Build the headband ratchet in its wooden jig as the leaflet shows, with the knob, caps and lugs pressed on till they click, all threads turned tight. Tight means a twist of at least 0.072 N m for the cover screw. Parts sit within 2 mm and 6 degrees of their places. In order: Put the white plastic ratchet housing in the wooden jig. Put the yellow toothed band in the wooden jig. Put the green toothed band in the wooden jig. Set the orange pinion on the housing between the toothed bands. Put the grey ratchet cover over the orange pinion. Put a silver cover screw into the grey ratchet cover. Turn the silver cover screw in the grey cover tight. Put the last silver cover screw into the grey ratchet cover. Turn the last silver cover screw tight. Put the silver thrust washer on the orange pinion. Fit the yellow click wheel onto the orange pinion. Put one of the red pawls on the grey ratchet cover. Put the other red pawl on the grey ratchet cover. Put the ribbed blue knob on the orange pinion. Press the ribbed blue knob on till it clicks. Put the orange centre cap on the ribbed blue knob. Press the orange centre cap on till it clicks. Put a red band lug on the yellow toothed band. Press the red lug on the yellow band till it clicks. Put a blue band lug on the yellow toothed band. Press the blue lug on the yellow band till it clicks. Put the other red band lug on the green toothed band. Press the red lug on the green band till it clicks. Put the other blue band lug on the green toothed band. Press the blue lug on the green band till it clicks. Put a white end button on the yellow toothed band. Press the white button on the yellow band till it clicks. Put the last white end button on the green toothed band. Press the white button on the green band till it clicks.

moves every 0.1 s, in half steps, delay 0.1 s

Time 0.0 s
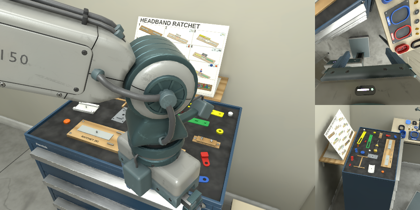C535 R498588301500600501573500431110e416507280

hold
B505500502
B518500506
B534500511
B545501515
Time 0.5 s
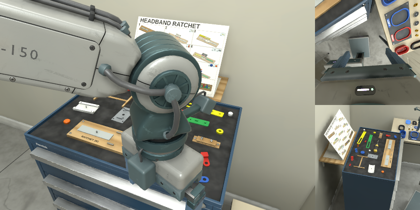C535 R501588305501600501573500432110e418507282

B546501517
B538501513
B523500506
B509500505
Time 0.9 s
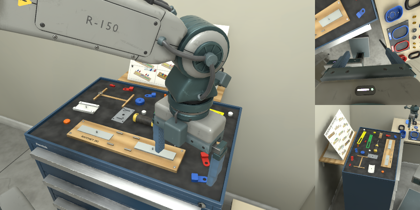C535 R512589324500600500576500435110e430507297

B506500515
B512501534
R502502506 B519501552
R501502507 B524501561
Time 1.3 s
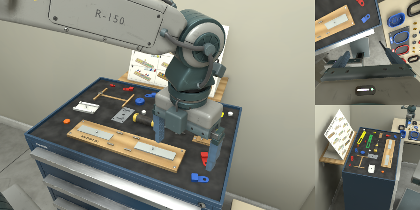C535 R511588337500600501582500442110e433507304

B525502561
B523501556
B518501542
B511500524
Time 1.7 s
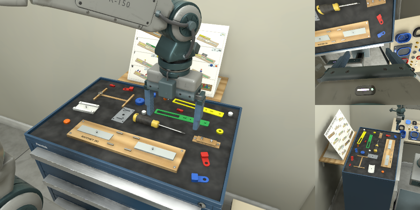C535 R507588359500600500590500456110e434507314

hold
R502498495
hold
hold
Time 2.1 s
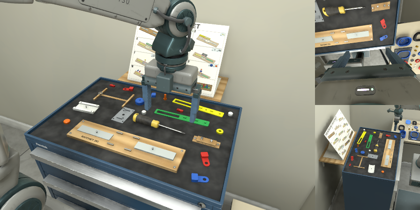C535 R506588362500600501591500458110e435507317

hold
hold
R483496515500508500500
R464492535498518501500
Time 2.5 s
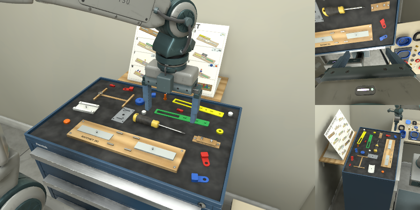C535 R506588363500600501590500457110e435507317

R440494556498528501500
R426498572500536500460
R418500578500540500500
R417500580500542500500
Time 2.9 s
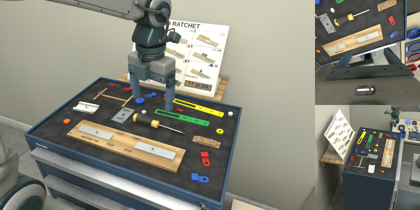C535 R490587378500600500576500435070e432506316

R417500580500544500500
R417500580502544499500
R417502580502542499500
R416504579500542500500
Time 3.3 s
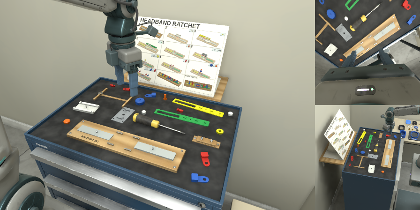C535 R474587393501600500555500416070e432507319

R417508580501542502500
R416514579501542502500
R418524578502542499500
R421534576502542499500
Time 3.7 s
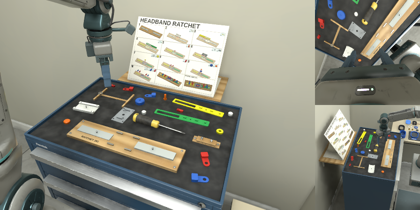C535 R453590413500600500522499402070e430509332

R424546572500542500500
R427556569501544502500
R433568564503544501500
R442578555502542499500
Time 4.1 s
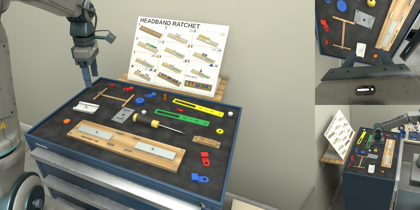C535 R437602428500600499490499401070e427513347

R455584544502538499500
R468586531502532499500
R483572515501520502500
R492552506501508502500
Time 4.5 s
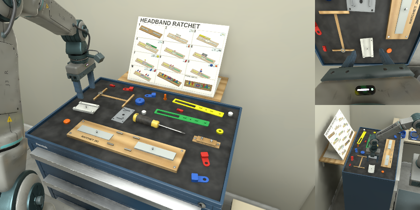C535 R430620435500600499467500406070e423519359

R499526503
R500508500
hold
hold
